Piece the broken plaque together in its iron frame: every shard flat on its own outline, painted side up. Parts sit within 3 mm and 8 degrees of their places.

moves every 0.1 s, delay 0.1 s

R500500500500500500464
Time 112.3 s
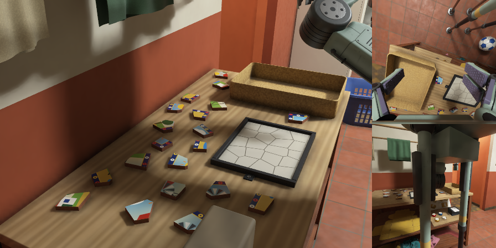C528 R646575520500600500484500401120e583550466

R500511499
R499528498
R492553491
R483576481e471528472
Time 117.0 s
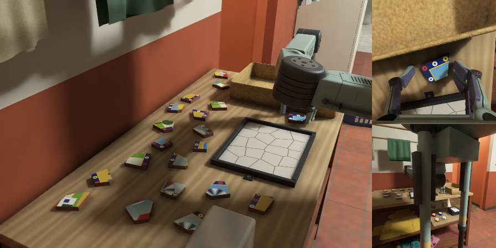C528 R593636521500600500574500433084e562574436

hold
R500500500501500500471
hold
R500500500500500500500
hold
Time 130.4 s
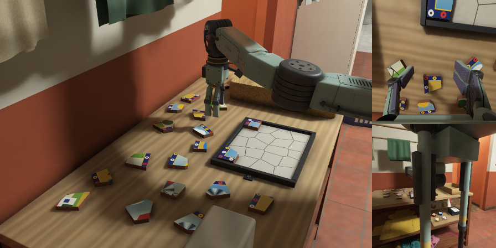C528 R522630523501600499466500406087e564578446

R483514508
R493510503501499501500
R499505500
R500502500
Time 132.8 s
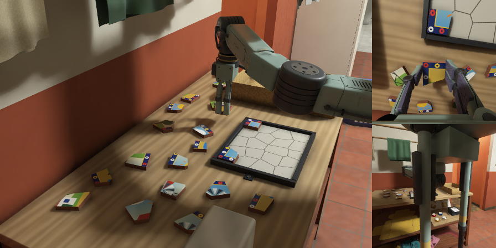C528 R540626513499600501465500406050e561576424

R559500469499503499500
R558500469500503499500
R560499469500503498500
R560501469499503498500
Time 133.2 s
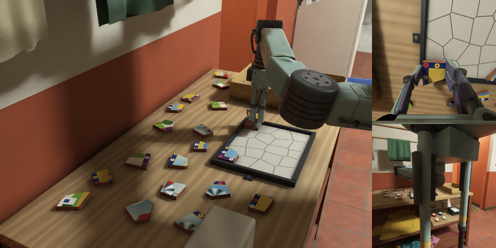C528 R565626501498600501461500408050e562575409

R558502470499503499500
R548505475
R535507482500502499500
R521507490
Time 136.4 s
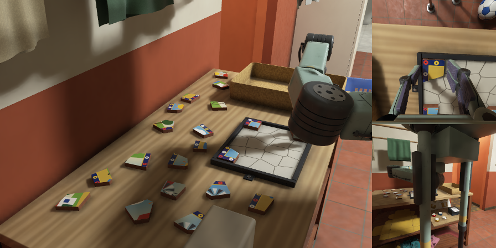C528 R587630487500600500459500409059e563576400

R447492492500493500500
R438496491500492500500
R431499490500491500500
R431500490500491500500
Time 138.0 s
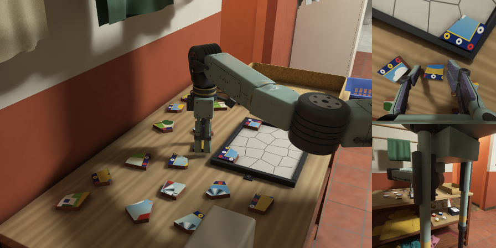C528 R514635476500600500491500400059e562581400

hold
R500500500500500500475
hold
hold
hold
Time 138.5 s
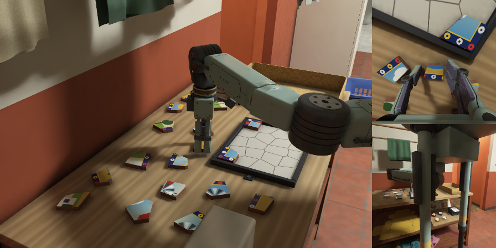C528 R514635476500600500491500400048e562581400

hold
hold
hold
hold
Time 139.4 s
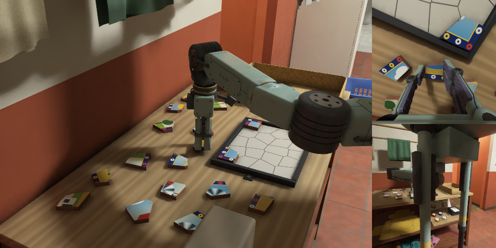C528 R515632476500600500493500400041e563579399

R526482495500466500500e505492485
R535490494500454499500
R540496493500446499500
R541499492500444499500
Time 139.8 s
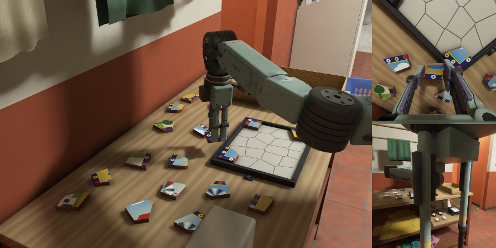C528 R526626474499600500546501411041e566575391

R543500492500443499500
R542500492500443499500
R541500493500444499500
R542500493500443499500
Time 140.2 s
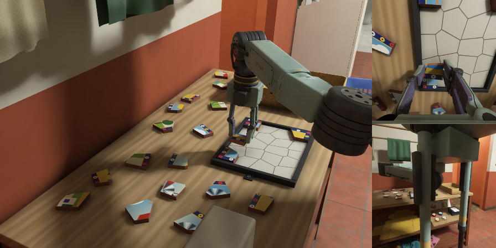C528 R544625471499600500597501474041e570570383

R542500493500443499500
R542500492500444499500
R543501492501443499500
R540502493501445499500e513483488
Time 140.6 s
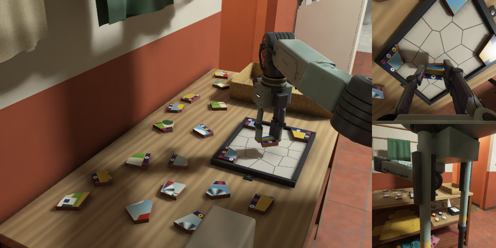C528 R562626467499600500585501553041e576561377

R534505494500454499500e505499492
R525507496500465499500e500507495
R514507498500480499500
R506505499500492499500
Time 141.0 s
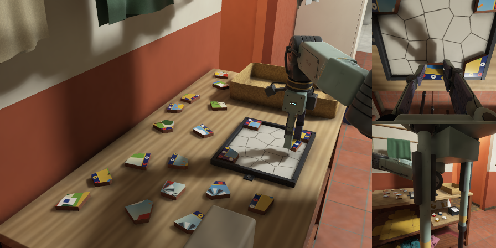C528 R575628465500600500539500592041e577561375

R501502500500498499500
hold
R500500500
hold
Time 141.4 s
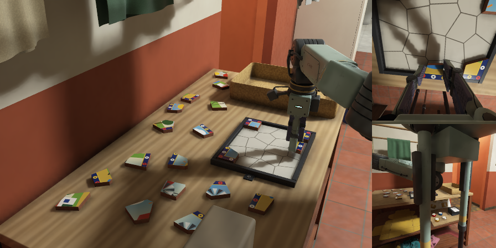C528 R576629465501600500536500593041e577561375

hold
hold
R500502500
R500504500
R500505500
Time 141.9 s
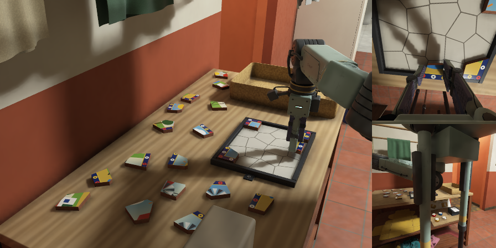C528 R576630465500600500536500593041e577562375

R500505500
R500506500
R500506500
R500506500
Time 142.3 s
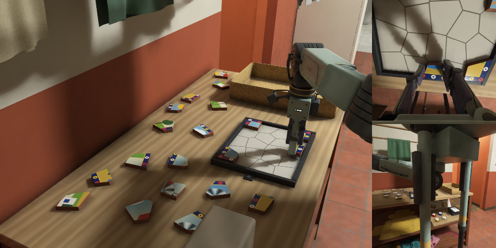C528 R576632465500600500536500593041e577563375

R500504500
R500502500
R500501500
hold
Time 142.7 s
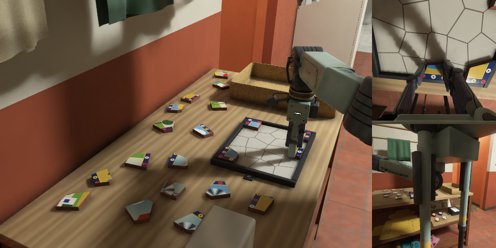C528 R576633465500600500536500593041e577563375

hold
R500500500500499500510
R500500500500499500509
hold
hold
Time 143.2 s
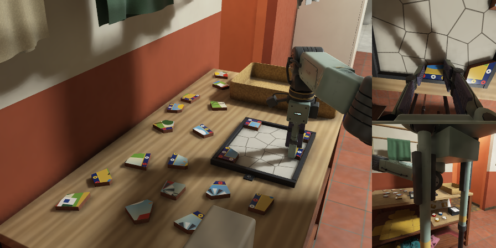C528 R576634465500600500535500594049e577563375

hold
hold
R499496499500500500538
R497492495
R489488483
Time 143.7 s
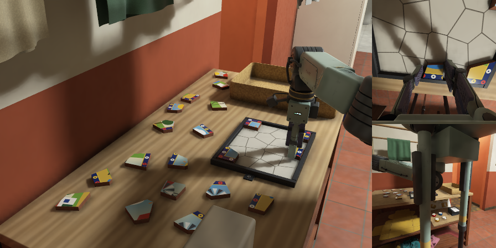C528 R575632465500600500535500594051e577563374

R480487470
R471490456500501500500
R464495446
R461499442
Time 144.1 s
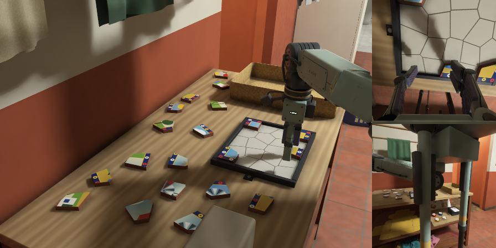C528 R566628450500600501536499593082e588565360

R462501442
R462505442
R464509445499501501500e521515480
R470514455
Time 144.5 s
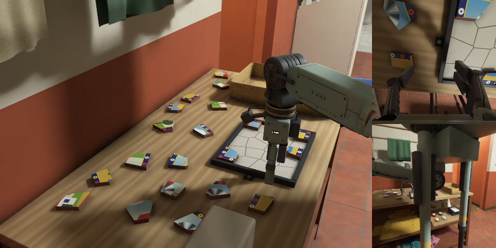C528 R550629426501600501536499593088e600570348

R478516467
R488514484
R496510494
R499505500
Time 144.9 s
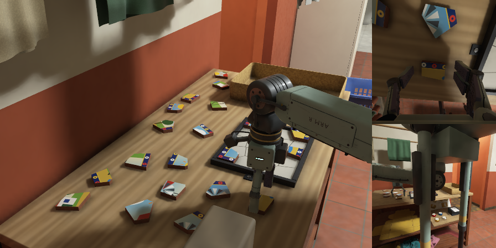C528 R542635414500600500537499593088e602574346

hold
hold
hold
R500500500500500500463
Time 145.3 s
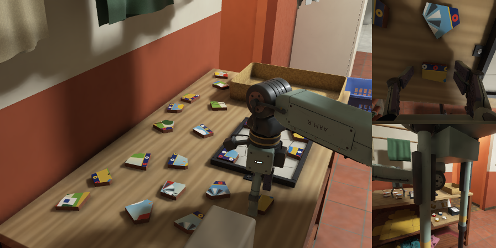C528 R542636414500600500537500593088e602574346

hold
hold
hold
hold
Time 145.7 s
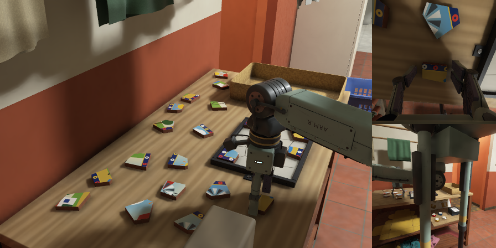C528 R542636414500600500537500593068e602574346

hold
hold
hold
hold
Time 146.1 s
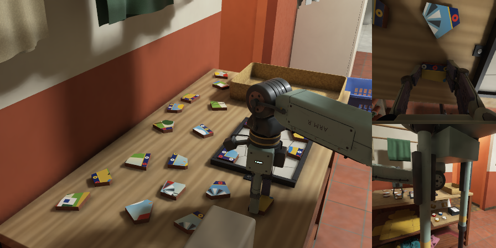C528 R542636414500600500537500593055e602574346

R500500500500500500494
R500497500
R500491500
R502484503500505500500
R506479509500513500500
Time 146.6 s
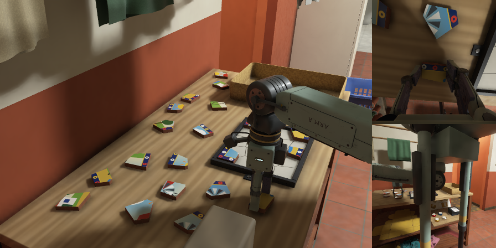C528 R542632414500600500539500592055e602572346

R513480518500526500500
R519486527500539500500
R524493533500548500500
R526498536500553500500
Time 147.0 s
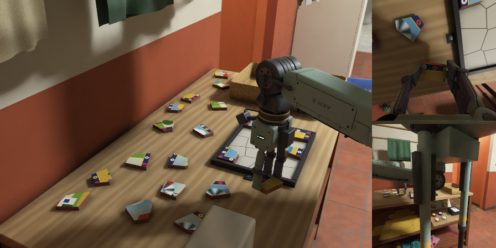C528 R550626425500600500580500560055e599571349

R526500536500554500500
R525500536500554499500e477513516
R525500537500554499500
R526500536500553500500
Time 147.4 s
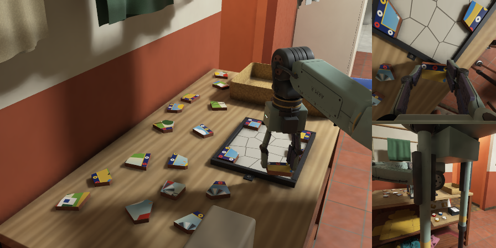C528 R560626440500600500599500485055e589576355

R526500536500554500500
R525500536500553499500
R525500536500553499500
R526500537501554500500
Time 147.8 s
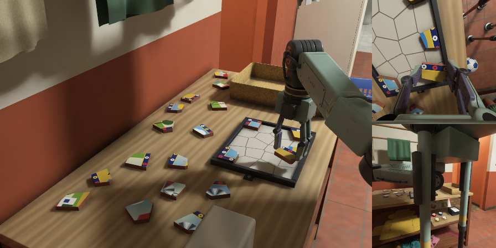C528 R571626455500600499559499419055e578578367

R526500536501553500500e480491532
R526501536500554500500e480490535
R523503532500549500500e481500535
R518507526501538499500e485508529
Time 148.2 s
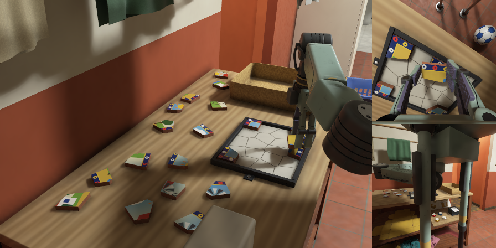C528 R582626470499600499486499401055e569577382

R511507516501524499500e491508518
R506506508500512500500e495505509
hold
R500501500
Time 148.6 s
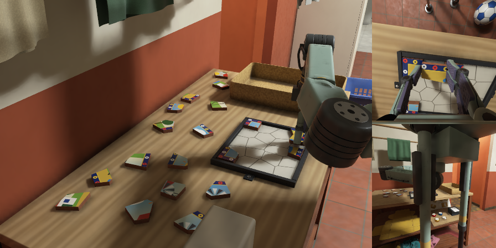C528 R585629475500600500464500407055e567579387

R500500500501500500500
hold
R500500500500500500500
hold
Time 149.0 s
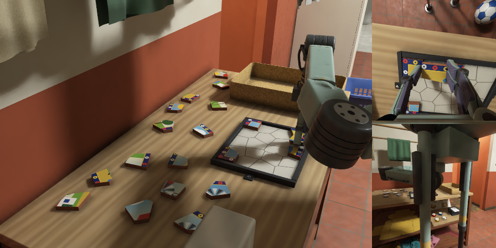C528 R585629475500600500464500407055e567579387

R500501500
R500503499
R500505500
R500505500
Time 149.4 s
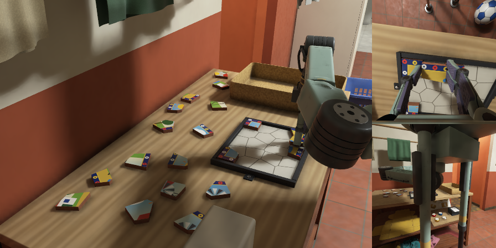C528 R585630475500600500464500407055e567580387

R500505500
R500506500
hold
R500502500
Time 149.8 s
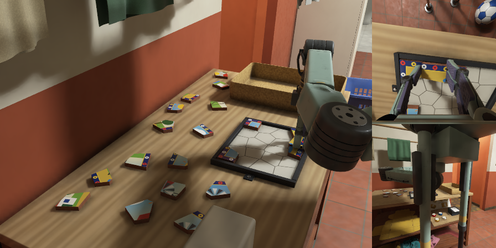C528 R585632475500600500464500407055e567581387

hold
hold
R500500500500500500510
R500500500500500500509
hold
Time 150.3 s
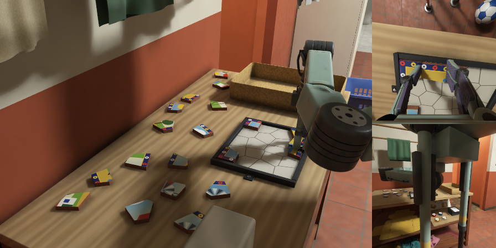C528 R585633475500600500464500407060e567581387

hold
hold
hold
R500494500
R500488500
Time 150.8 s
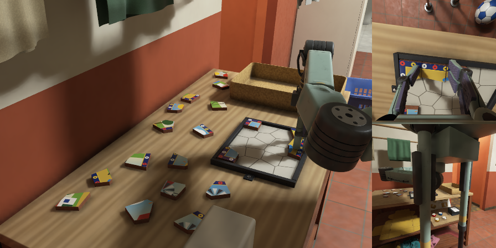C528 R585632475500600500464500407064e567580387

R500485500
R500487500
R500492500
hold
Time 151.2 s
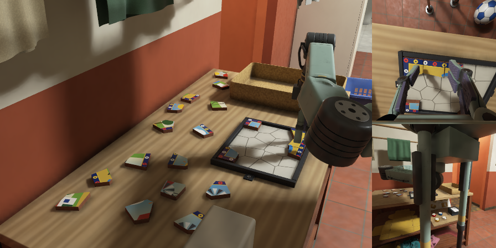C528 R585627475500600500464500407064e567578387

hold
R500500500
B501500501
B509501507
B522502518
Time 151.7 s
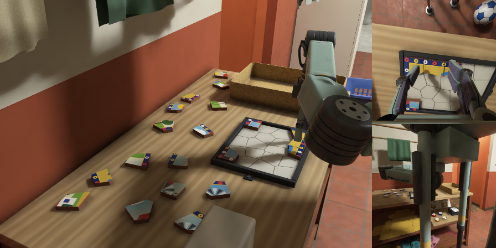C528 R584626474500600500465500406064e566578386

B538504530
B549506539
B556507544
B556507544
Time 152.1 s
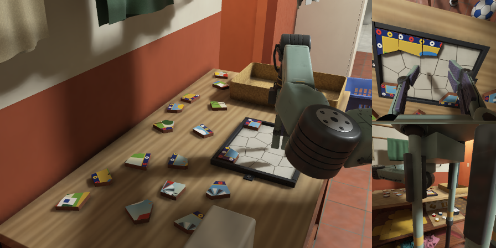C528 R559626461500600500475500403064e551578372

B549506539
B538505531
B522503519
hold
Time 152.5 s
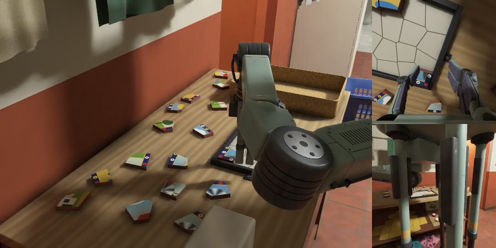C528 R537627447500600500484500401064e538578358

hold
hold
hold
hold
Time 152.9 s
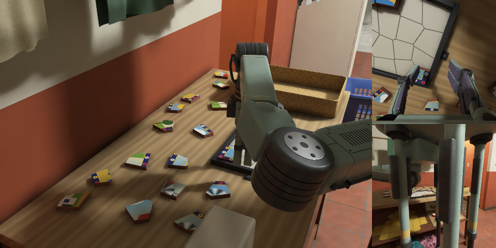C528 R538626448500600500484500401064e538578358

hold
R499500499500499500526
R495500497500497500500
R483500489500488500500
R470500480500478500500
